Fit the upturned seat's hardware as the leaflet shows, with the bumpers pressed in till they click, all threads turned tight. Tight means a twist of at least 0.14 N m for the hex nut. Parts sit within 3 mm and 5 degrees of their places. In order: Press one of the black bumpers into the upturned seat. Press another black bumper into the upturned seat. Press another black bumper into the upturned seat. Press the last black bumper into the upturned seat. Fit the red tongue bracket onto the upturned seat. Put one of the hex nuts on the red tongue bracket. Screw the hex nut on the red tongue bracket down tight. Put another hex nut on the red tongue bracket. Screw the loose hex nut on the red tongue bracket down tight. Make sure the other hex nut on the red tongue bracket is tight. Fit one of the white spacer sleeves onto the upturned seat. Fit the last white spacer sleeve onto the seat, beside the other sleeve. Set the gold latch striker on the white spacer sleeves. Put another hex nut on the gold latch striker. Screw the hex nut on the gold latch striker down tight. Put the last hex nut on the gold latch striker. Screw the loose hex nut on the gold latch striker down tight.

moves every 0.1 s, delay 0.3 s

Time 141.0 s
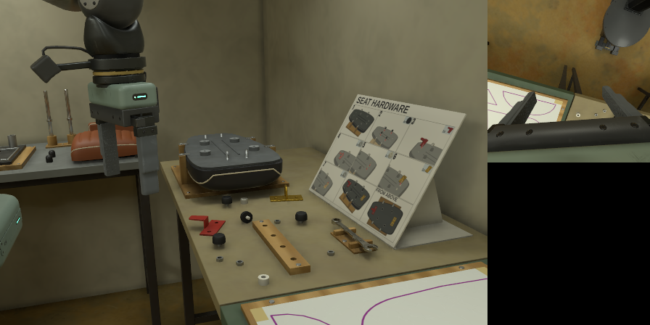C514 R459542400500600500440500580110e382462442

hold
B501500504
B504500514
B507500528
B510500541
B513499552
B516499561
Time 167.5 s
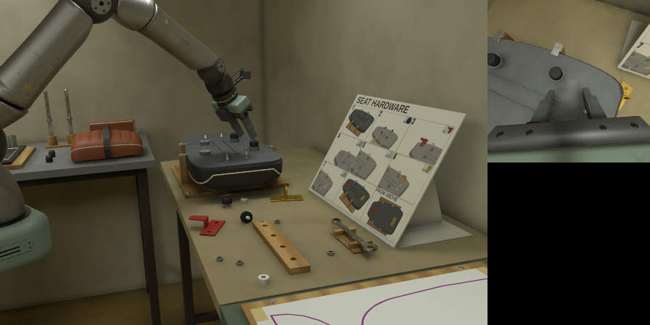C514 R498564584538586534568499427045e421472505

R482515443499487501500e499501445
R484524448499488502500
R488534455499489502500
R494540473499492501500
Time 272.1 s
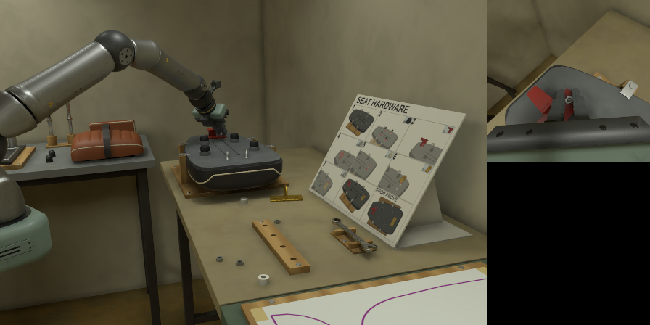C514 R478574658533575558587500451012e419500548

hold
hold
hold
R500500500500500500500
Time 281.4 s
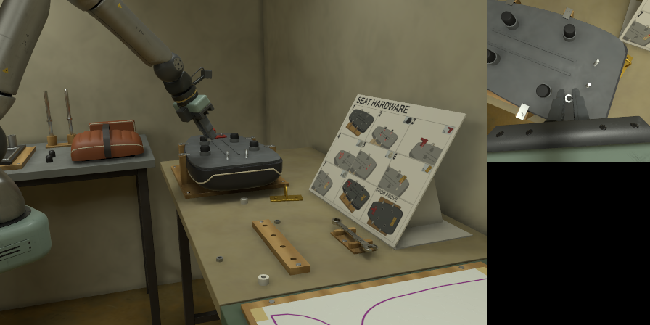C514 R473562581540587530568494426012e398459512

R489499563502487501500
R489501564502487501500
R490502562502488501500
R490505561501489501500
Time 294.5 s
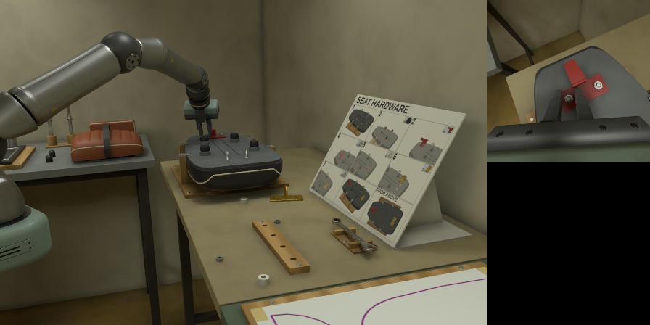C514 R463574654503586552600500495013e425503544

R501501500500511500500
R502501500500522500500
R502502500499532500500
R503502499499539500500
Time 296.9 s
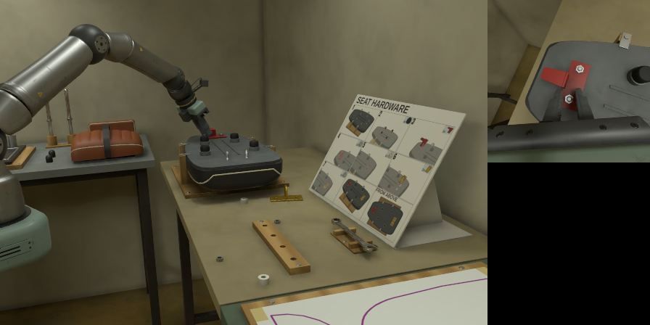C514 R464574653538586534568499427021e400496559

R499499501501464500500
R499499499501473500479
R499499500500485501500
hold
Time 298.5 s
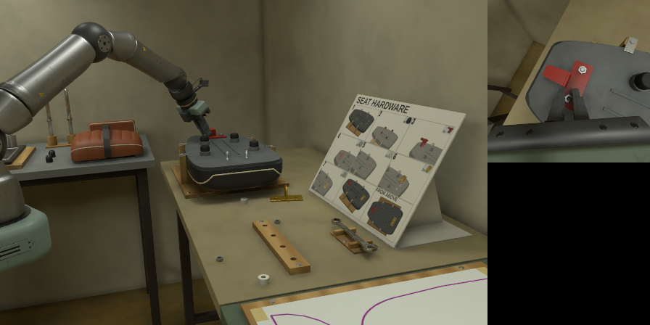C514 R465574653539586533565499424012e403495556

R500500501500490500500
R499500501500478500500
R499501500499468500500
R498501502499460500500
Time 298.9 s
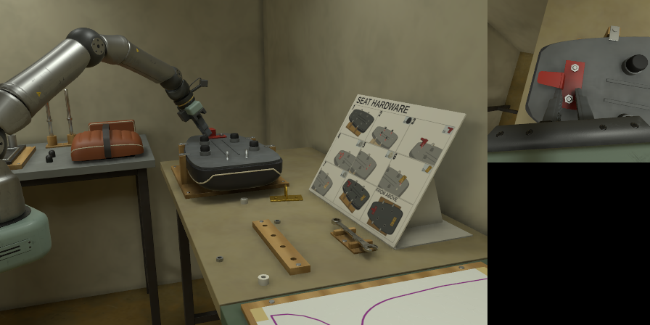C514 R465574653544586527552500415021e397498562

R498500502500457501500
R497499501501458501500
R498499501501464501500
R499499500501473500479
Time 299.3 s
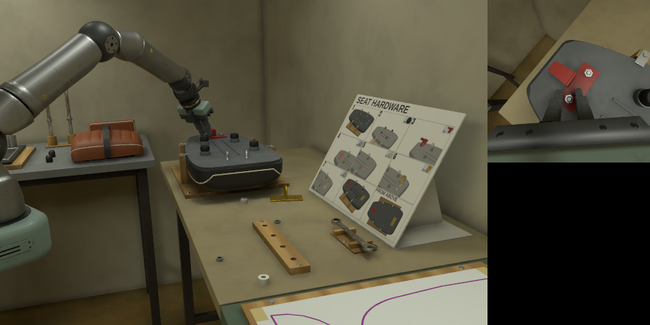C514 R464574654525586544588499452021e409494552

R500500500500485500500
R501500500500495500500
R501500500
R501500500500502500500
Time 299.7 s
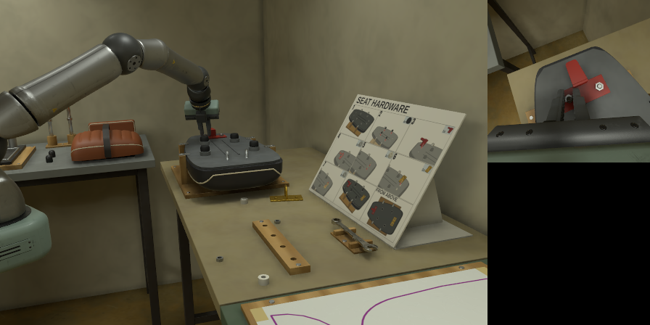C514 R463574654502586552600499498012e424502544

R501500500500511500500
R502500500500522500500
R502501500500532500500
R503501499499539500500
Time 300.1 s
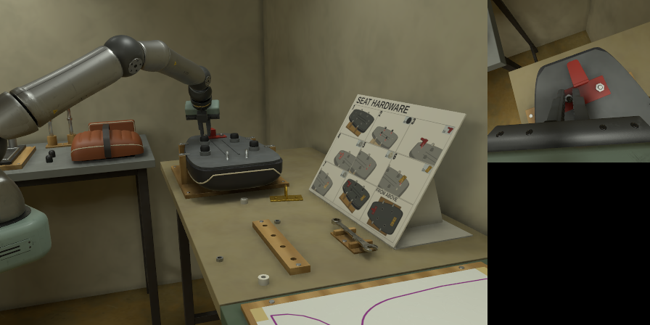C514 R463574654502586551600500497012e425503544

R503501499499543500500
R502501499500542500500e457501528
R502500499500535500500
R501500499500527500510
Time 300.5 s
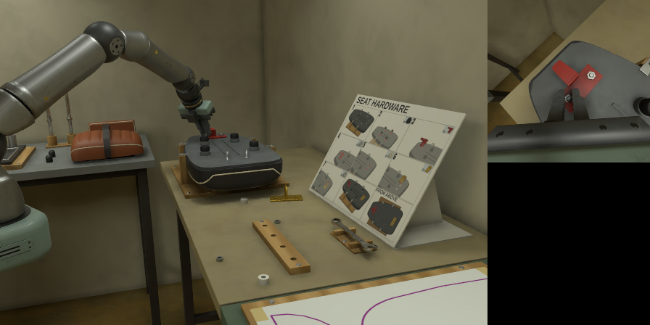C514 R464574654527586543585500448012e413495550

R501500499501515499509
hold
R500500500
R499500501500498500500
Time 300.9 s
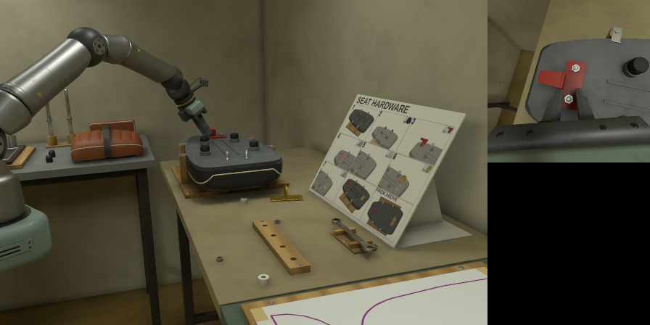C514 R465574653544586526551500414022e398497561

R499501501499489500500
R500501501499479500500
R500501500500468501500
R497501501500460501500
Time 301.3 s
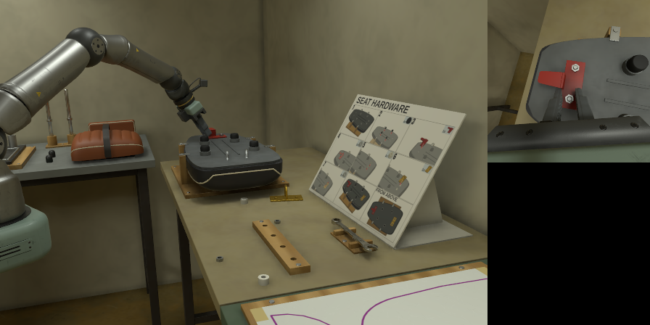C514 R465574653544585527553500415021e397497561

R498499502500457500500
R497499502500458500500
R498499501501465501500
R499499500501473501479
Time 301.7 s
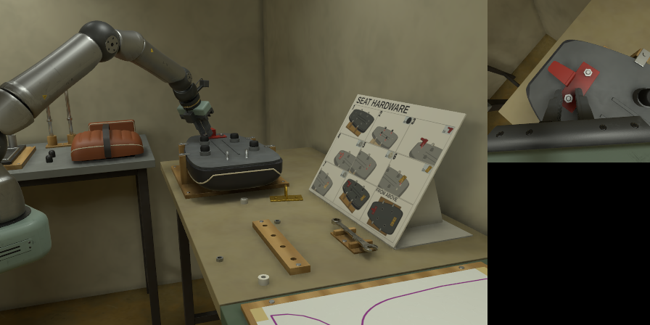C514 R464575653525586544588499452021e409494552

R499500500500485501500
hold
R500500500
hold
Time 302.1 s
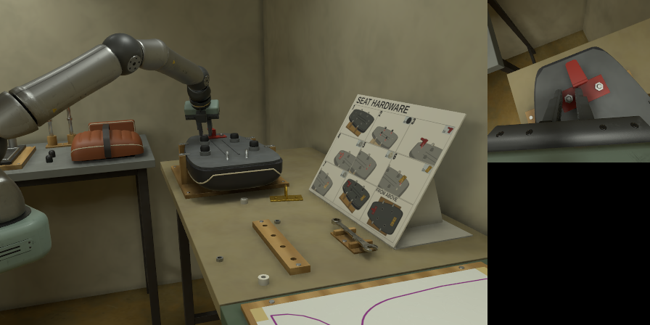C514 R463574654502586551600499498021e424502544

hold
R501500500500501499500
R501500500500510499500
R502501500500522500500
R502501500500532500500
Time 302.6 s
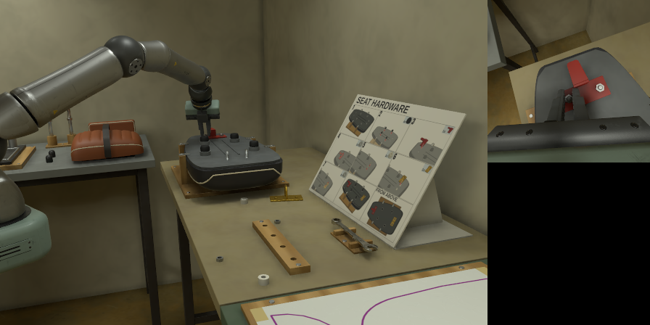C514 R463574654500586551600500499012e425504544

R502502499500539500500
R503502499500542500500
R502501498500542500500
R502501498500535500500
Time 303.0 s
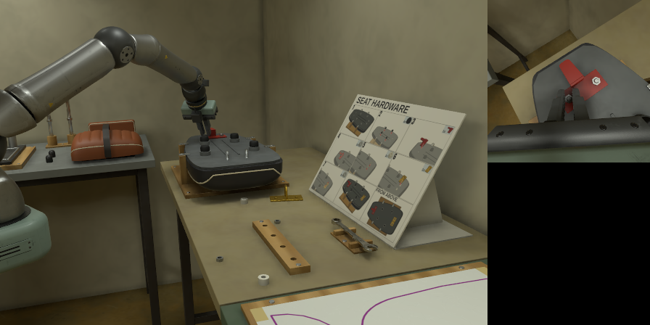C514 R464574654516586549595500469012e417497547

R501500499500527500510e481512517
R500500499500515500509
hold
hold
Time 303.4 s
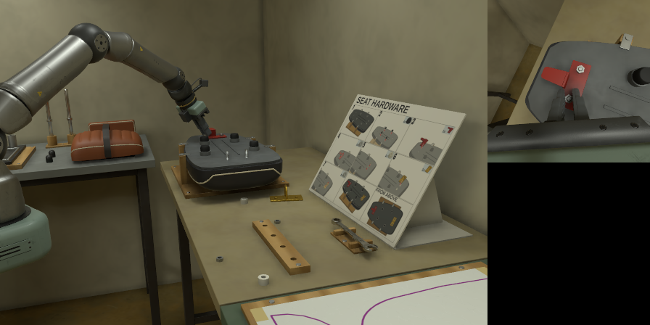C514 R465574653541586531561500421012e399496559

R500501501500498500500
R499501501500489500500
R499500501500478501500
R500500501500468501500
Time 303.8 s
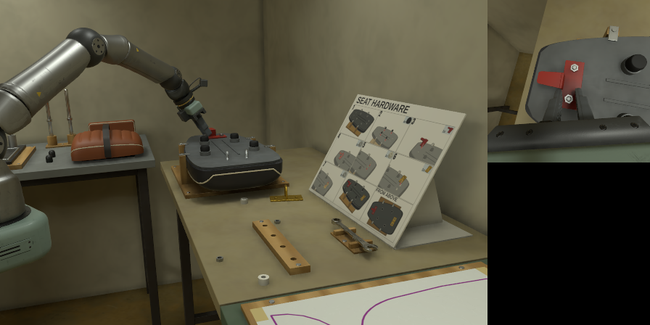C514 R465574653545586525550499413021e397498562

R498501501500461500500
R497500501500458500500
R497499502500458500500
R499500502500464501500
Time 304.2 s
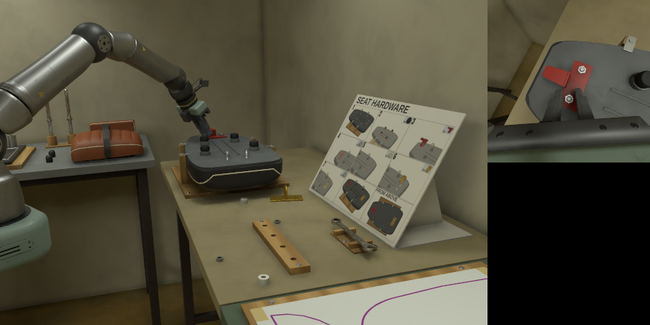C514 R464574653535586538574500432021e405495555

R499499500501473501479
R499499499501485500500
hold
R501500500500499500500
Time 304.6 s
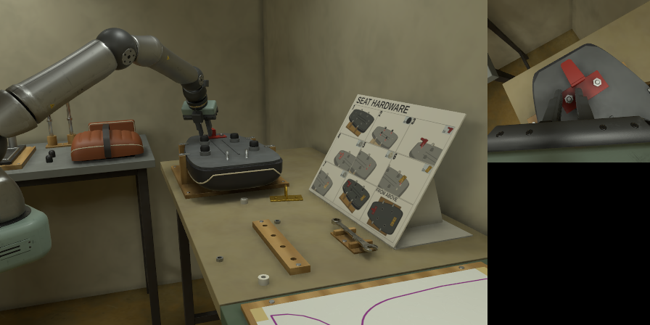C514 R463574654508586550599499486021e422501545

R501500500500502500500
R501500500500511500500
R502500500500522500500
R502501500500532500500
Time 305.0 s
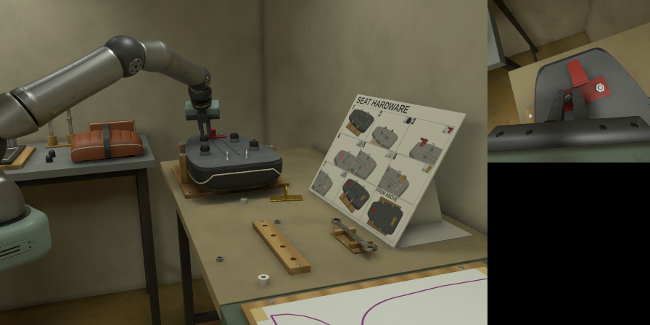C514 R463574654500586552600500500012e426504543

R502501499499539500500
R503501499500542500500
R502501498500542500500
R502500498500535500500
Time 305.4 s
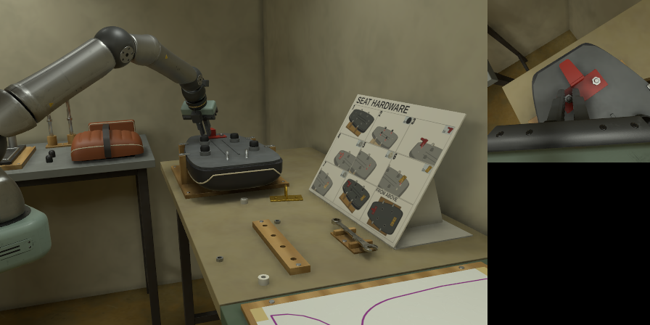C514 R464574654516586549595499469012e418497547

R501500499500527500500
R500500499500515500500
R500500500
hold
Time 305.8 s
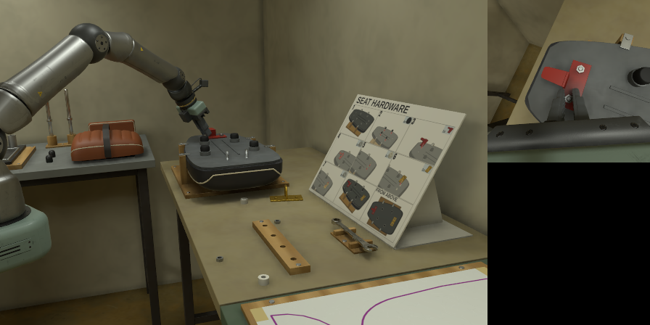C514 R465574653541586531561499421012e400496559

hold
R500500500500500500510
R500500500500500500509
hold
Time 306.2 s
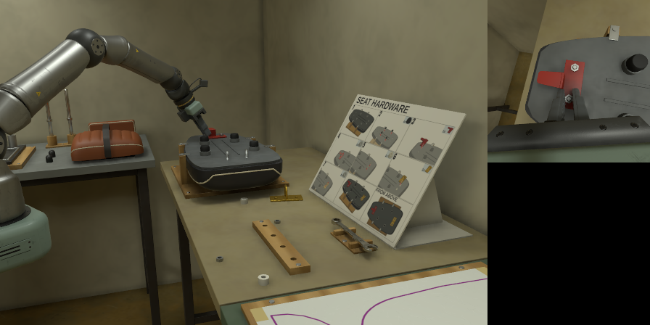C514 R465574653545586525550499413012e397498562

hold
R499500500500494500500
R499500501500484500500
R500500501500473500500
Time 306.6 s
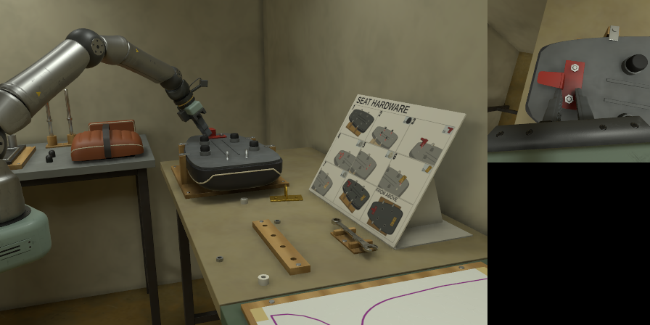C514 R465574653545586525550499413021e397498562

R499501501500464501500
R498500501500459501500
R498499502500457500500
R498499502501461500500
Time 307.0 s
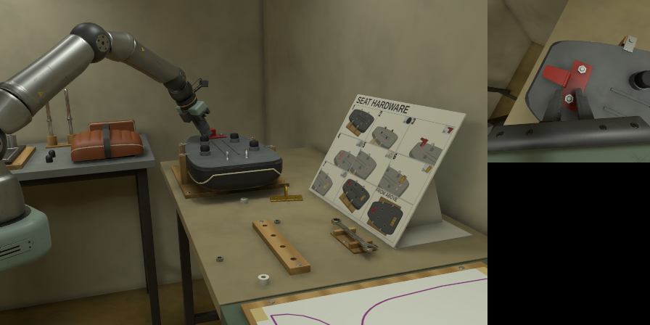C514 R464575653535586537574499432021e402495557

R499500500501468501500
R499499499501479501479e522519491
R500500500500491500500
R501500500500498500500
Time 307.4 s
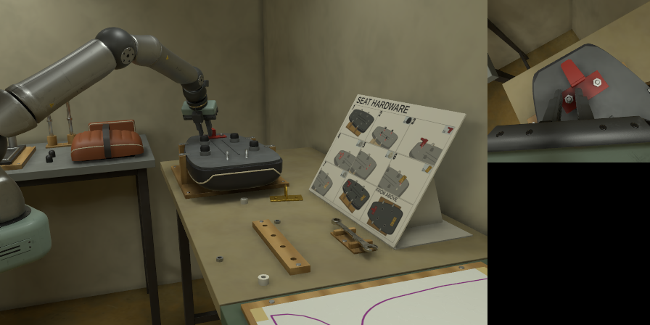C514 R463574654508586551599499486021e420499546

R501500500
R501500500500506500500
R502500500500516499500
R502501500500527499500
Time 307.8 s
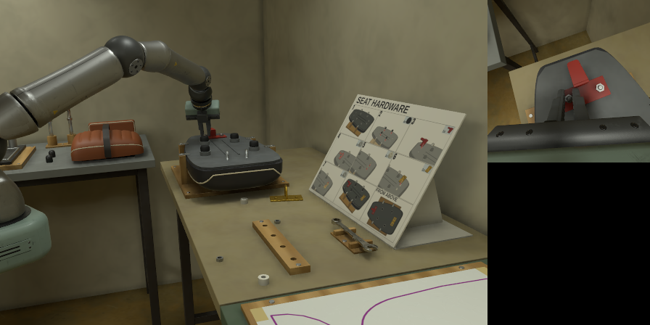C514 R463574654500586552600500500012e426504543

R502501500499536500500
R503502499499541500500
R503501499500543500500
R502501499500539500500
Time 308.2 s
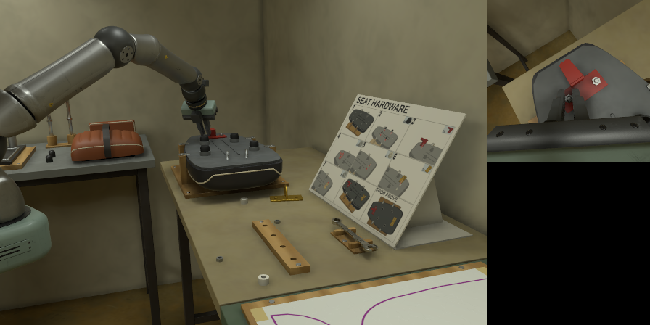C514 R464574654516586549595499469012e420498546

R501500499500532500500
R501500499501521500510
R500500500501509500509
hold
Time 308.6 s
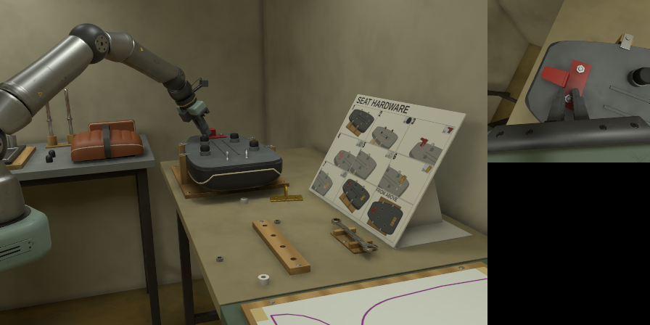C514 R465574653541586530561499420012e401495558

hold
R500501500500494500500
R500501501500484500500
R500500501499473500500
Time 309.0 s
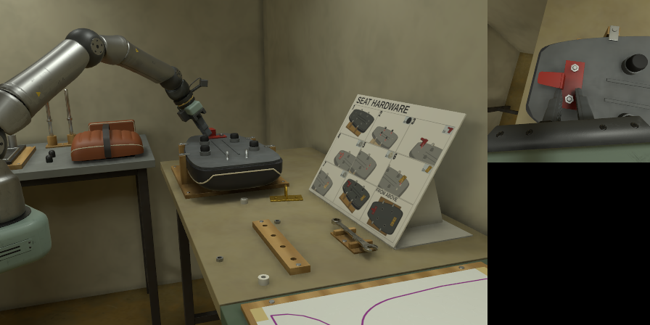C514 R465574653545586526549500413021e397498562

R498501501499463500500
R498501501500458501500
R498499501500457501500
R498499501501461500500e545521477
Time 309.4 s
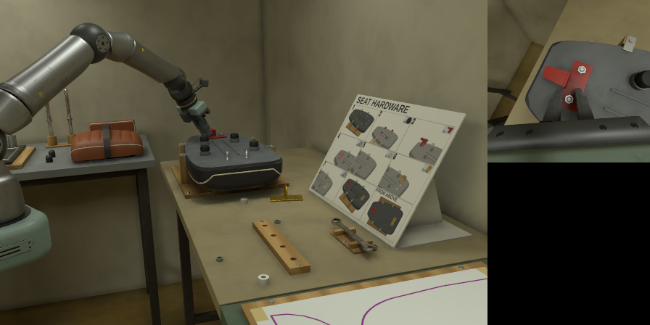C514 R464575653535586537574499432021e402495557

R498499500501468500500
R499499500501479501479
R499500500500491501500
hold
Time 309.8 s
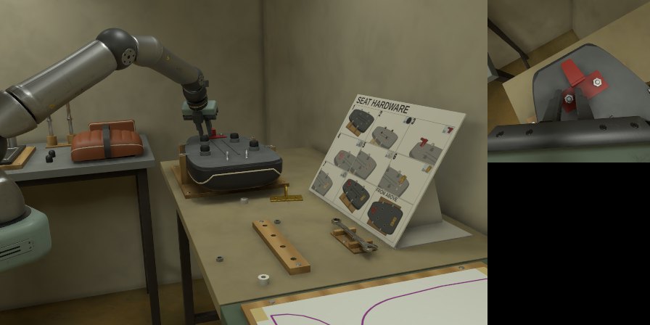C514 R463574654508586551599499486021e421499545

R501501500500500500500
R501501500500506500500
R502501500500516500500
R502502500499527500500
